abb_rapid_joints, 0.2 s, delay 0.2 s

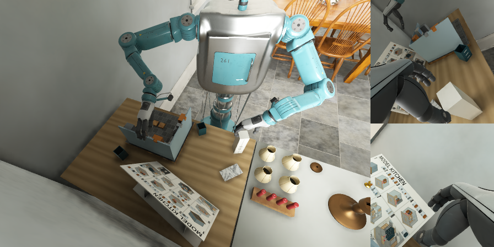R joints 63 75 -74 119 8 -49 83, 548 -358 302, 52 -4 -85, 85 -9 52, 56, tips 15 11 124, 24 82 126, 7 82 125. L joints 48 34 -49 105 72 -74 -26, 434 90 211, 0 0 -100, -21 98 0, 69, tips 15 -4 125, 24 -89 125, 6 -88 125. Torso joints 390. Base. Camera 886 -93 917, -55 -14 -82, -16 99 -6
T_ROB_R: MoveAbsJ [63.3,75.0,-74.4,118.8,7.6,-49.0,83.0], vmax, fine, tool0;
T_ROB_R: g_MoveTo 55.7;
T_ROB_R: Set_thumb [15.1,11.4,124.2];
T_ROB_R: Set_index [24.2,82.3,125.7];
T_ROB_R: Set_middle [6.8,81.8,125.1];
T_ROB_L: MoveAbsJ [48.4,34.2,-48.9,105.3,72.0,-74.5,-25.5], vmax, fine, tool0;
T_ROB_L: g_MoveTo 69.0;
T_ROB_L: Set_thumb [15.4,-4.4,124.7];
T_ROB_L: Set_index [23.8,-88.5,125.4];
T_ROB_L: Set_middle [6.1,-88.2,125.3];
Set_torso [389.7];
Set_base [0.0,0.0,0.0];

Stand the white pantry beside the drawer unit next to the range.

T_ROB_R: MoveAbsJ [63.3,74.9,-74.4,118.6,7.5,-49.1,83.0], vmax, fine, tool0;
T_ROB_R: g_MoveTo 56.1;
T_ROB_R: Set_thumb [15.2,11.1,124.2];
T_ROB_R: Set_index [24.2,82.5,125.7];
T_ROB_L: MoveAbsJ [47.2,34.2,-49.2,104.3,71.4,-73.1,-26.8], vmax, fine, tool0;
T_ROB_L: g_MoveTo 64.0;
T_ROB_L: Set_thumb [15.4,-7.4,124.7];
T_ROB_L: Set_index [23.8,-83.5,125.3];
T_ROB_L: Set_middle [6.1,-83.2,125.3];
Set_base [0.0,-0.1,0.0];
